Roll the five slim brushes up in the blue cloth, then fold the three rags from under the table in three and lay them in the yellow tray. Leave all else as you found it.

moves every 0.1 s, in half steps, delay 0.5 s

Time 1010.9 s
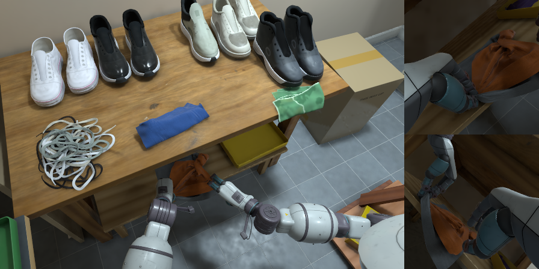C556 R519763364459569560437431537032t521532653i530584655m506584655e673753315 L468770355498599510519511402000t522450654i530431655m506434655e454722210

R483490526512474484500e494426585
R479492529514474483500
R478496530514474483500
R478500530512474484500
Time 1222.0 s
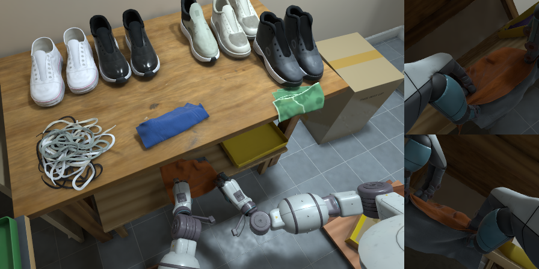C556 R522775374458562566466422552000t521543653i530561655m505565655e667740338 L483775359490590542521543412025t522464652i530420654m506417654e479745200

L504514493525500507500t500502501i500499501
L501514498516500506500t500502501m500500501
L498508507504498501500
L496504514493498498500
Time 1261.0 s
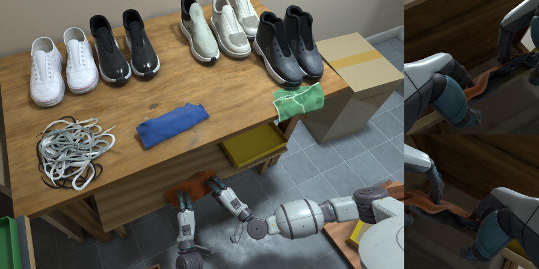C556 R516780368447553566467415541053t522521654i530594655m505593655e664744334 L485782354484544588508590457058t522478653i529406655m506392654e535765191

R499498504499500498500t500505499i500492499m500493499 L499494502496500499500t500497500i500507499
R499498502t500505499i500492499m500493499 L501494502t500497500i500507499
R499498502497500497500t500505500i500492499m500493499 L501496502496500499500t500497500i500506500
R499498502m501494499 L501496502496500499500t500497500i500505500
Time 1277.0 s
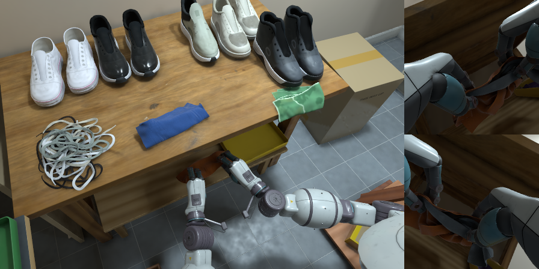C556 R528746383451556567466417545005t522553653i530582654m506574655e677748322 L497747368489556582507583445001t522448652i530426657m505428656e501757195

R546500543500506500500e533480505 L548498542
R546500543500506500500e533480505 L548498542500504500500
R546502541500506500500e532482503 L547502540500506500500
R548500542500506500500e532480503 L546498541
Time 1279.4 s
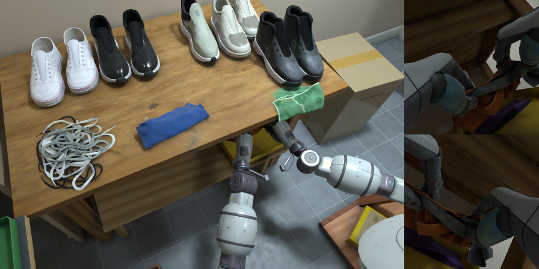C556 R578747431462557573473418550005t522553653i530582654m506574655e709726328 L548747416500557582500582443001t523448652i530426657m505428656e524763248

hold
Re499504496 L500500500498500501500
Re492524479
Re485542463
Ri500497500e480550454
Re476548453
Rt500509497i499496500m500494498e474546454
Rt500511496i499495499m500493497e480534466
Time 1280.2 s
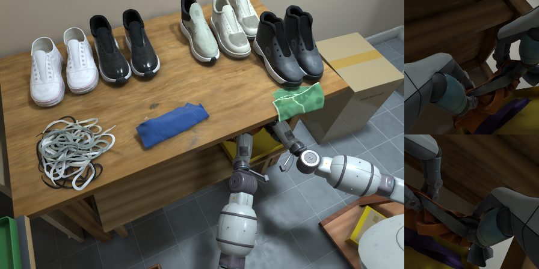C556 R578747431462557573473418550005t522553653i530582654m506574655e709727328 L548747416500557582500582443001t523448652i530426657m505428656e523763248

Rt501513495i500494498
Rt501511496i500495498
Rt500507498i500498500m501495498
hold
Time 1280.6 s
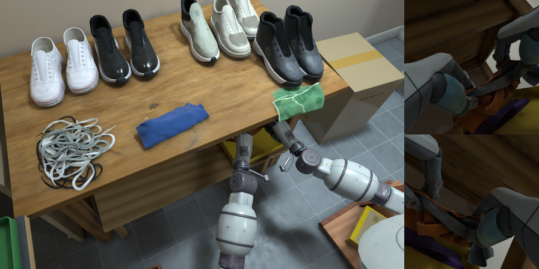C556 R578747431462557573473418550005t522553653i530582654m506574655e705736319 L548747416500558582500582442001t523448652i530426657m505428656e523762248

hold
hold
hold
R499504504498500499500t500508497 L499504504
R499508511 L499508511498500501500
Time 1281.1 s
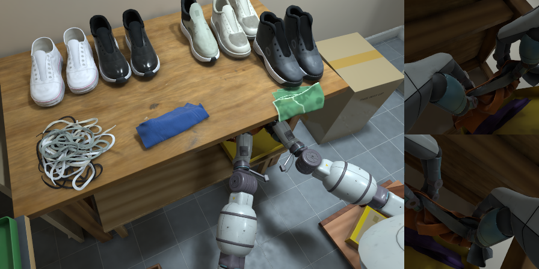C556 R578747431462557573473418550005t522553653i530581654m505574655e703740315 L548747416500558582500582442001t523448652i530426657m505428656e523762248

R496514516495500497500 L496514516496500499500
R495518518495500497500 L495516518494500500500
R496516520495500497500t500509497i500497499m500494498 L494518521494500500500
R494518521493500498500t500508498 L494518521494500500500
R496518520493500496500i500498499 L496518520494500500500
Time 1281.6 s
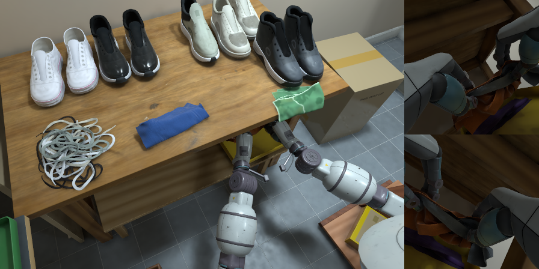C556 R578747432462558572473418551005t522553653i530581654m506574655e703740316 L548748417500558581500581442001t523448652i530426657m505428656e523762249

R496518520494500495500 L495520518492500500500
R495520518494500495500t500509497i500497500 L495520518492500500500
R492522515493500498500t500508497i500497499 L495520518494500500500
R494522514493500498500 L494522514494502500500
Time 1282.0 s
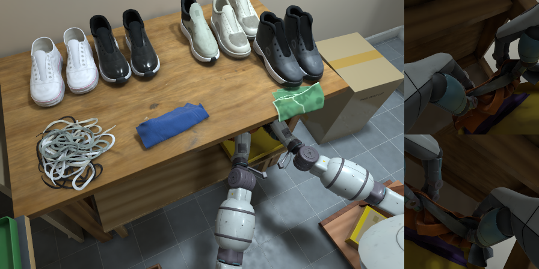C556 R577751436463561570472421554004t522553653i530581654m505574656e701739319 L547751421500561579500579439001t523448652i530426657m505428656e522761252

R495522512493500496500i500497499 L495520512494502500500
R498512507 L495512506494500500500
Rt500509497
R500500500t500508497 L500500500
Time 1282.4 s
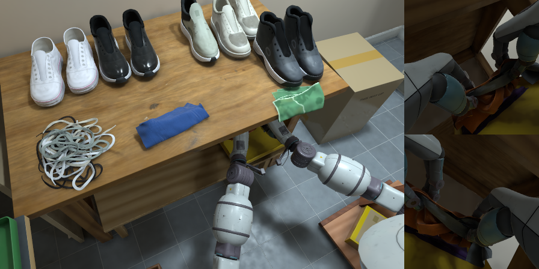C556 R576756440465566567470425558004t522553653i530581654m505574656e699737324 L546756426500566575500575434001t523448652i530426657m505428656e519759257

hold
hold
hold
hold
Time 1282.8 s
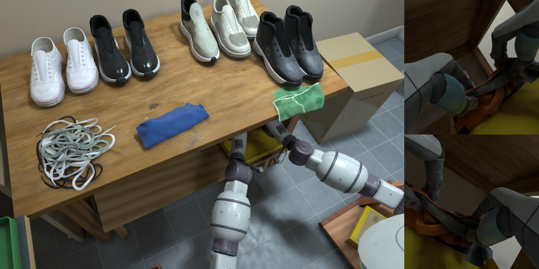C556 R575759442466568565468427561004t522553653i530581654m505574656e698736326 L545759427500568573500573432001t523448652i530426657m505428656e517757259

R500510500495500497500 L500510500496500499500
R502522499490500495500 L502522501490500501500
R505524496488500493500 L506524498487500500500
R508522491488500493500 L510522491485500500500e477490507
R511520486488500493500t500510496i500496499 L512520486485500500500e476492505
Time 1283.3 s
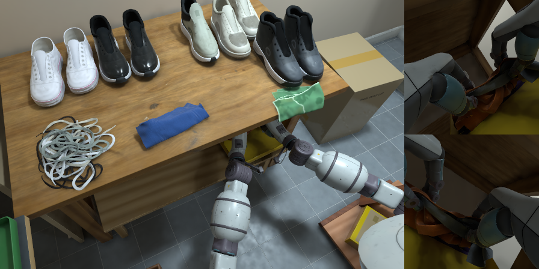C556 R575759442466568565468427561005t522553653i530581654m505574656e698736326 L545759427500569573500573431001t523448652i530426657m505428656e517757259

R510518484488500493500t500509498i500497500 L511518486487500500500
R510516484489500493500e517474516 L510516484487500500500
R509516483490500495500t500509497e517474514 L509514483487500500500
R509516481488500495500e516478512 L511514480487500500500
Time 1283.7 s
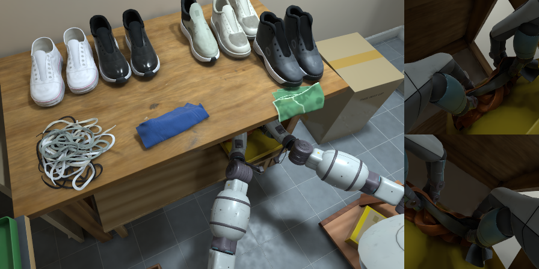C556 R576764441469575559465433566005t522553653i530581654m505574656e700732329 L546764426500574567500567426001t523449652i530426657m505428656e514756261

R509514481488500493500i500497499 L511516480487502500500
R508510485490500495500t500510497m501494498 L508512485489502499500
R505508490t500509497 L505506490494500500500
R503506495498500499500 L503504495496500499500
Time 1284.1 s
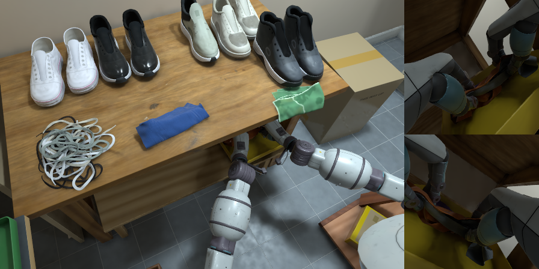C556 R578767437472580554463440570004t522553654i530581654m505574656e702729331 L548768423500580560500560420001t523449652i530426657m505428656e512755261

R501504498498500499500
hold
hold
R500500500
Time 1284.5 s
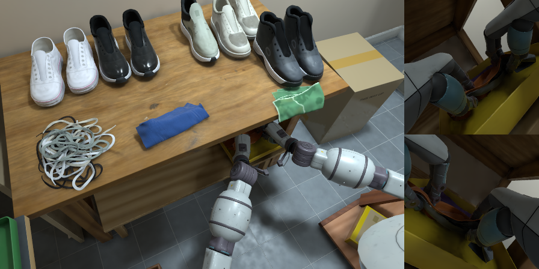C556 R580770434475584548461446575004t522553653i530581654m506574656e705725334 L550771419500584554499554416001t523449652i530426657m505428656e509754261

hold
R501500502498500499500t500507497m500495497 L500500500496500501500t499507501i500504498m501501498
R499498502494500495500t499497499i500501500m500501498 L499496504488500502500t498512501i500500497m501497497
R501496502490500495500t499482500i500505500m500510499 L498494507484500501500t498516501i500495497m501492498
R500496500490500495500t499476500i500507500m500513499 L497494503487500500500t499518500i500489498m500488499
R501496498493500496500t499478500i500507501m500512500 L499498498491500498500i500488500m500489501
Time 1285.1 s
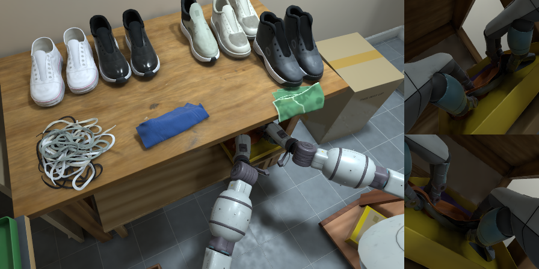C556 R580771433475585547461447575005t522553653i530581654m506574656e706725334 L550771419501585553500553415001t523449652i530426657m505428656e509754261

R501500496493500496500t499480500m500506500 L501500496494500500500t500515500i500489501m500490501
R503504497t500483500i500501500 L501500496496500499500t500513501
R503504497495500497500t500484501 L501500496496500499500t500512501i500497501
R503504497495500497500 L499502496
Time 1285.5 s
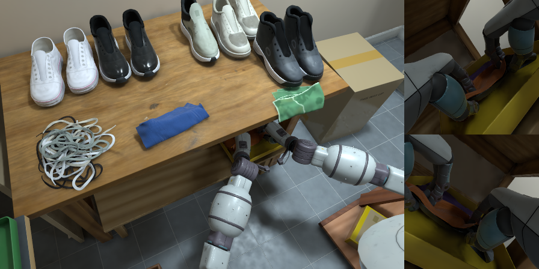C556 R580770433478588543459452578017t522545653i530584654m506580655e705722336 L550770419500589546499546411016t521461653i530424653m506423653e507752265

R503504495495500497500t499487502 L499502496496500501500t500508501
R503506495 L499502496
R503506495498500499500t499489502 L499502496t500506501
R503506495498500499500t499490502 L501502496498500501500t500504501
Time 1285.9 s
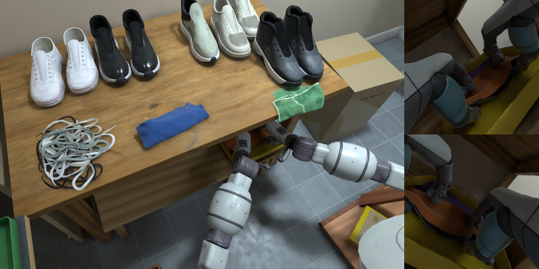C556 R581769433480590539458456580038t522530651i530588654m506589654e706719339 L550769418500591542500542409041t521473653i530412654m506411654e505750267

R503506495498500499500t499491502 L501502496
R503506495498500499500 L501500496t500503501
R503506495498498499500t499492501 L499500496498500499500t500502500
R503506495 L499500496t500501500
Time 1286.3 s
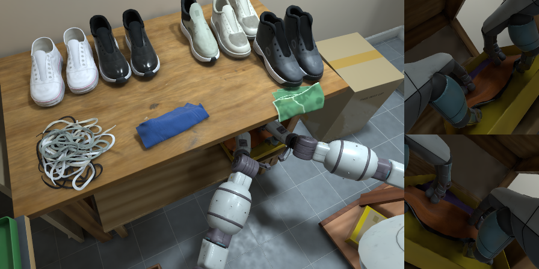C556 R581769432481591537458458581042t522526652i530588654m506589654e706718340 L550769417500591541500541409044t522476653i530412655m506411654e505750267

R503506497499500498500t499493501 Lt499500500
Lt499499500
Rt499494500 Lt500497500
Rt499494500 Lt500496500
